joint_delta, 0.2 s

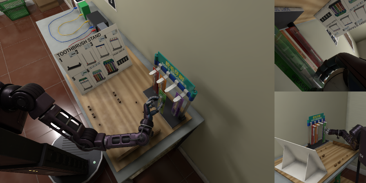R joints -34 33 97 64 -52 69 -2, 82 -717 198, 50 -84 22, 86 51 0, 19, tips 13 24 104, 20 55 105, 5 55 105, -8 36 47, -18 36 42. Torso joints 667. Base. Camera -268 -607 893, 52 0 -86, -7 -100 -4

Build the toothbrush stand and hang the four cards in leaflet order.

R497515494489493491498485t501514496i499493498m500493497r500499501l500500500 B500500500
